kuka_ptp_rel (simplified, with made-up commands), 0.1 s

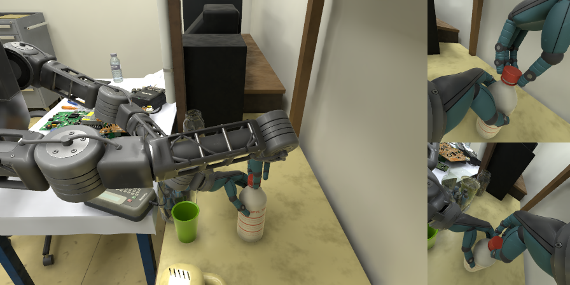R joints 85 17 -77 30 112 -78 -69, 714 -170 209, -1 0 -100, 21 98 0, 25, tips 15 24 125, 26 65 126, 4 63 125, -12 57 122. L joints 68 -16 -88 42 9 -64 149, 712 -171 126, 60 -48 -64, -63 -78 -1, 65, tips 14 -8 124, 21 -87 126, 4 -89 125, -12 -86 121. Torso joints 207. Camera 532 -710 670, 11 84 -53, 99 -13 0

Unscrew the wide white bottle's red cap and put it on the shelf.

R: PTP_REL {A1 -0.21, A2 0.87, A3 -0.10, A4 1.67, A5 -0.25, A6 0.88, A7 1.46}
R: GRIP(31.0)
R: SET_thumb({thumb_x -0.6, thumb_y -2.9, thumb_z 0.2})
R: SET_index({index_x 0.8, index_y 2.5, index_z 0.1})
R: SET_middle({middle_x -0.4, middle_y 2.4, middle_z 0.1})
R: SET_ring({ring_x 0.0, ring_y 2.0, ring_z 0.0})
L: PTP_REL {A1 -0.01, A2 0.04, A3 -0.01, A4 0.09, A5 0.00, A6 -0.04, A7 0.01}
L: GRIP(49.9)
